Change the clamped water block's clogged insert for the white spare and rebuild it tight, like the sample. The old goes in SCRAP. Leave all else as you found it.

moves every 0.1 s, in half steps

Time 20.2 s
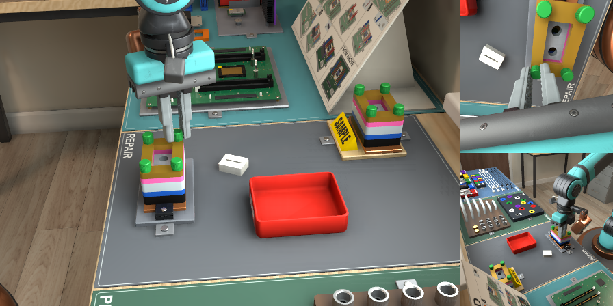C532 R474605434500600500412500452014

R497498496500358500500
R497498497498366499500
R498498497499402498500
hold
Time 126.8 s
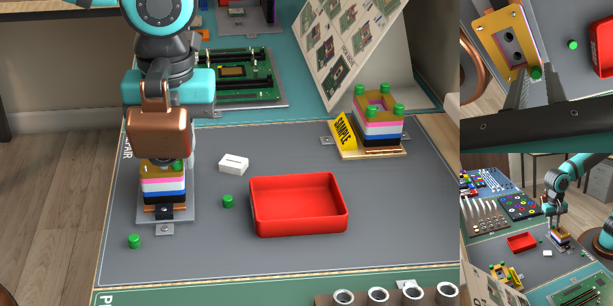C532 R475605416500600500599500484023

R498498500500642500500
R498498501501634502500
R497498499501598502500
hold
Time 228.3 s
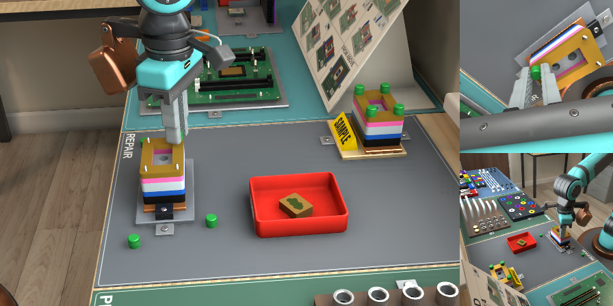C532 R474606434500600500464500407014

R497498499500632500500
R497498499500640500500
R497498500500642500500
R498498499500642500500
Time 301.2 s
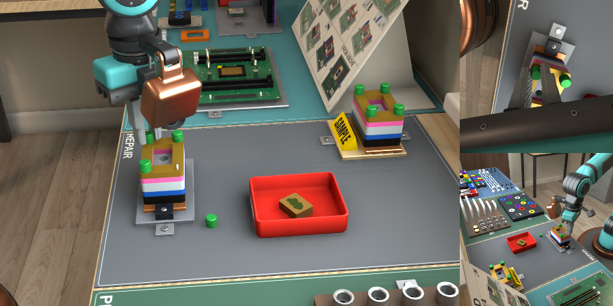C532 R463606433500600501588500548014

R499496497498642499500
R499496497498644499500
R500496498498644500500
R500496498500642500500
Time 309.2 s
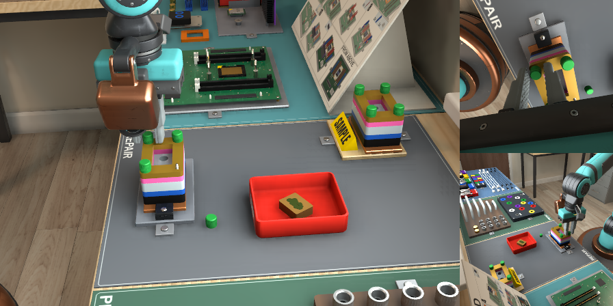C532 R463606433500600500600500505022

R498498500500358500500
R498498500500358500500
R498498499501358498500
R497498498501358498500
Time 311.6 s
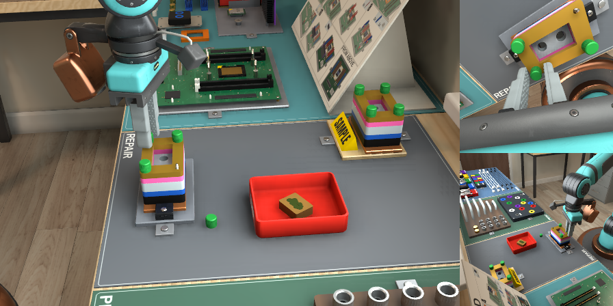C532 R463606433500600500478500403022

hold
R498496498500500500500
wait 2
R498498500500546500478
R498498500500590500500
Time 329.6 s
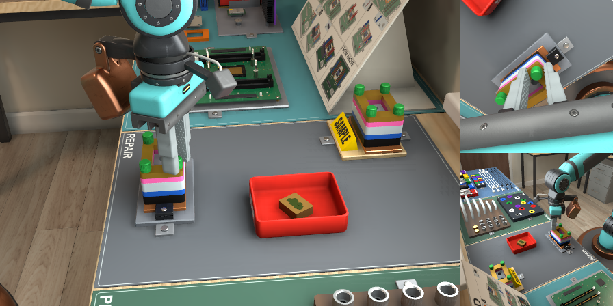C532 R475605416501600500462500408022

hold
hold
hold
R498496501500546500478
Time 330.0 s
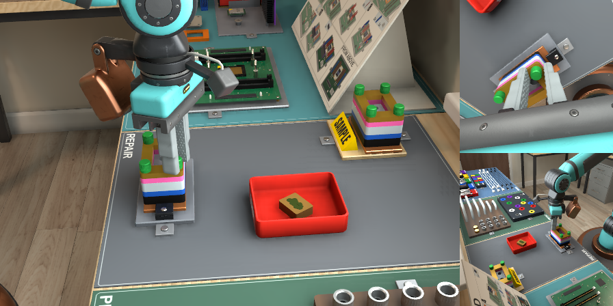C532 R475606416501600500463500407018

R498496501500590500500
R498498501500626500500
R497496499500638500500
R499496499500642500500
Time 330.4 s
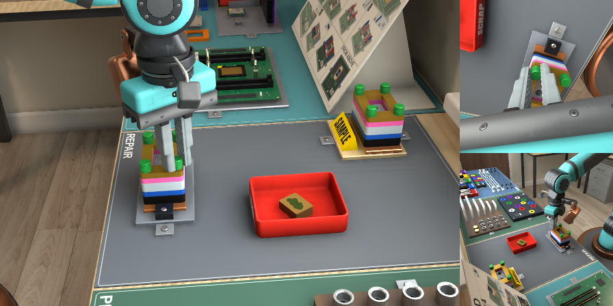C532 R475606416500600499412500452014

R498496499500642500500
R498496499500642500500
R498496500500642500500
R498496500500644498500
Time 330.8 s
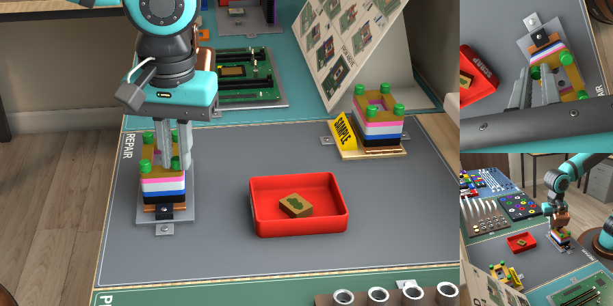C532 R475606416499600499405499531014

R498496500500644498500
R498496501499642498500
R497496500500642500500
R499496499500642500500
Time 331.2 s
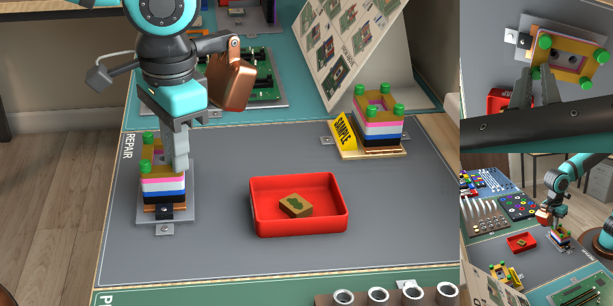C532 R475606416499600500458500591014

R498496499500642500500
R498496499500642500500
R498496500500642500500
R498496500500644498500
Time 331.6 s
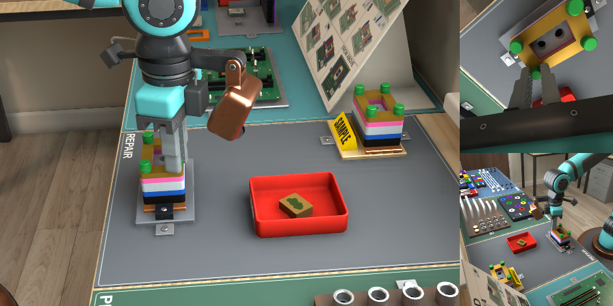C532 R475606416499600501528500596014

R498496501500644500500
R498496501500642500500
R497496500498642501500
R498496499499642502500
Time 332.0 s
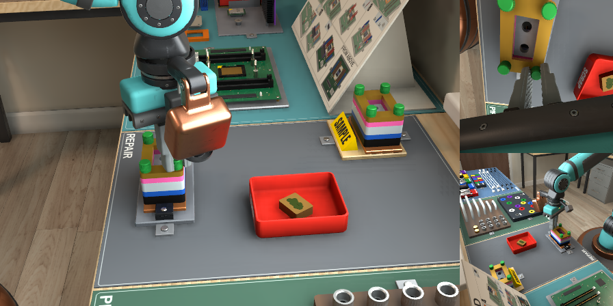C532 R475606416500600501594500535014

R498496499500642500500
R498496499500642500500
R498496500500642500500
R498496500500644500500
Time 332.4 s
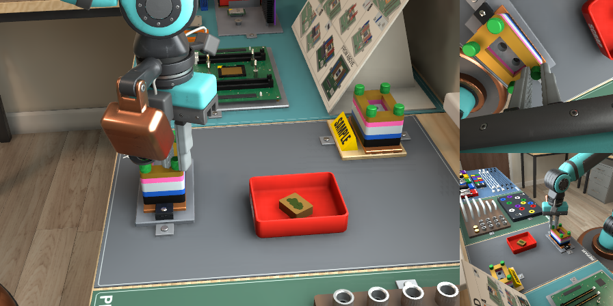C532 R475606416500600500590500456014

R498496501500636500500
R500496500500598500500
hold
hold
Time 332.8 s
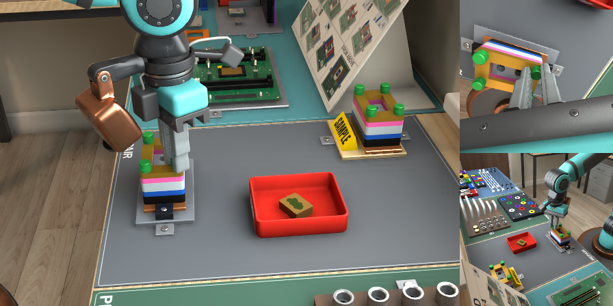C532 R475606416500600500555500417014

hold
hold
hold
R498498499500500500500
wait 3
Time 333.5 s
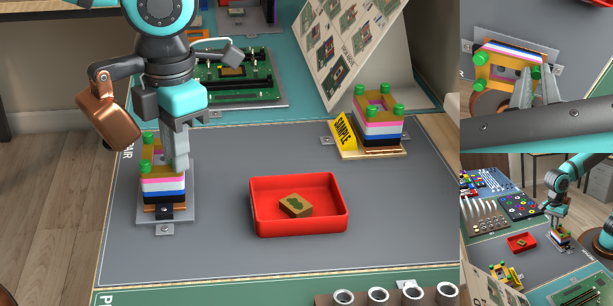C532 R475606416500600500554500416014

R498496499500454500510
R498496499501408498508
R497496500501372498500
R497498500500362500500
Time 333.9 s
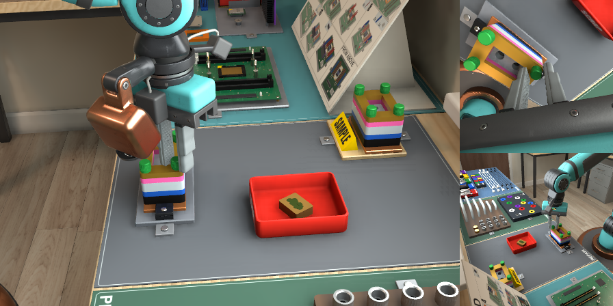C532 R475605416500600500582500443022

R498498501500358500500
R498498501500358500500
R498498500500358500500
R498496498500358498500
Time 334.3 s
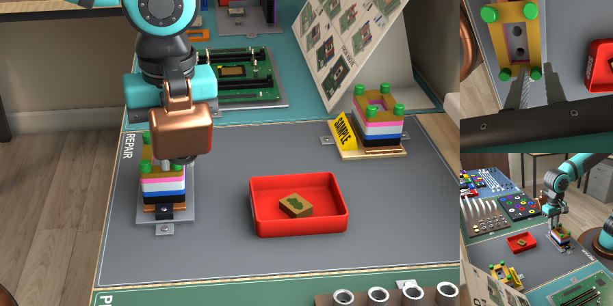C532 R475605416500600500595500531022

R498498500500358498500
R498498499500356500500
R497498500500356500500
R497496500500358500500
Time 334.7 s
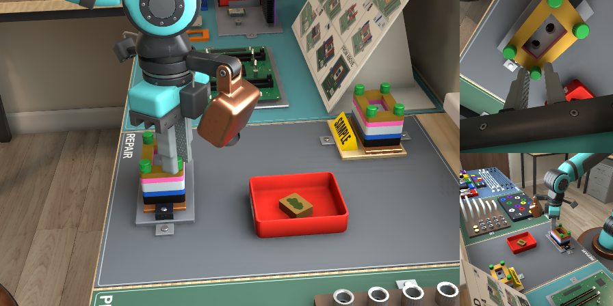C532 R475606416499600500541500591022

R497496499502358499500
R497496499502358499500
R498498498500358500500
R498498498500358500500
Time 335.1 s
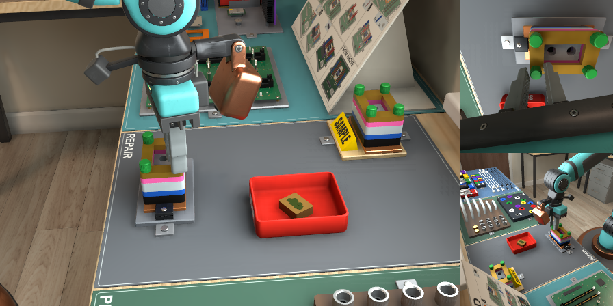C532 R475605416499600500462500592022

R498498499500358500500
R498498499500356500500
R498498499500356500500
R499498498500358500500
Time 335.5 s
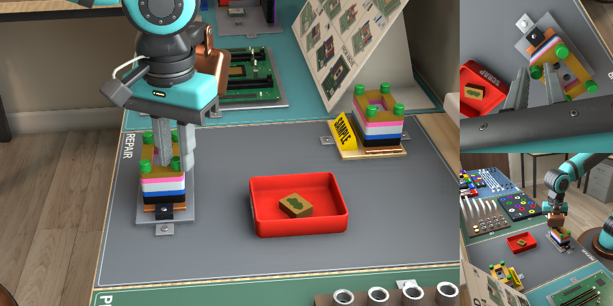C532 R475605416500600499406500535022

R497498499500358500500
R498498499500358500500
R498496500500358500500
R498496500500358500500
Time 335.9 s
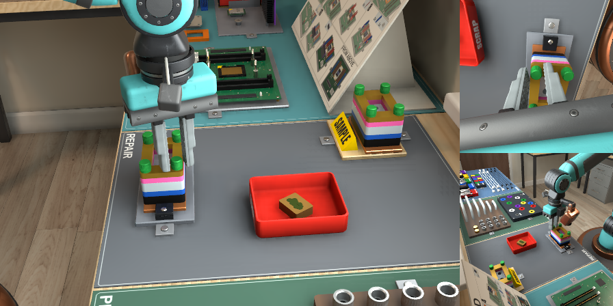C532 R475605416501600499411500455022

R498498499500358500500
R498498499500364500500
R499498499500402500500
hold
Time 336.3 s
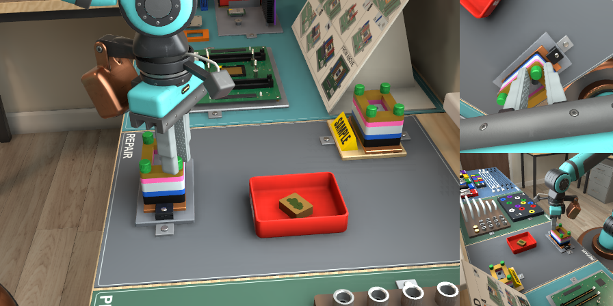C532 R475605416501600500456500410022

hold
hold
hold
R498498501500500500500
R498498501500524500478
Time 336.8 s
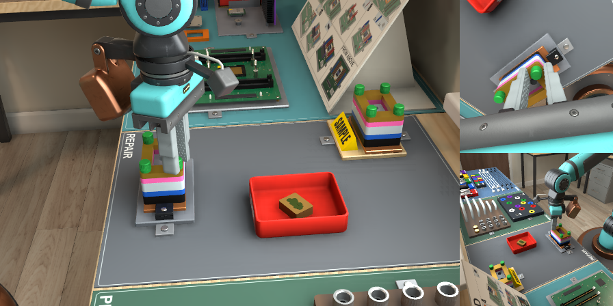C532 R475605416501600500464500407022

R498498501500568500500
R497498499500608500500
R497498499500632500500
R497498500500640500500
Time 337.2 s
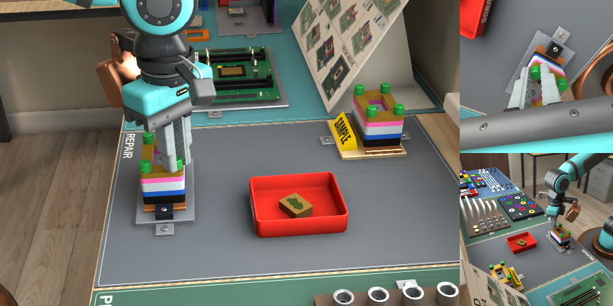C532 R475605416500600499424500435013

R498496499500642500500
R498496499500642500500
R498496499500642500500
R498496500500642500500
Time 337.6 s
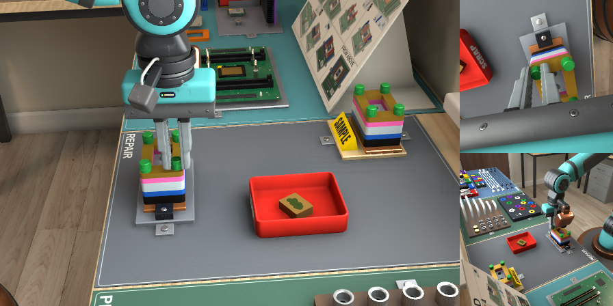C532 R475606416500600499400500501013

R498496500500642498500
R498496501499642498500
R498496501499642498500
R499496501500644500500
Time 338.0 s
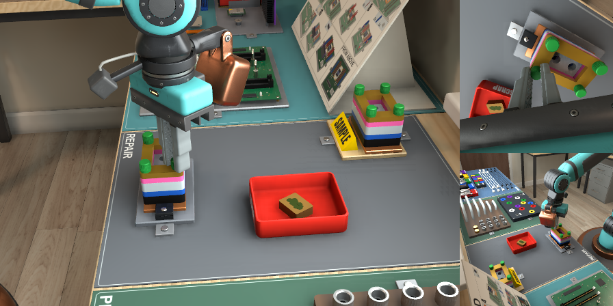C532 R475606416499600500440500580013

R498496499501644498500
R498496499501642498500
R498496500500642498500
R498496500500642500500
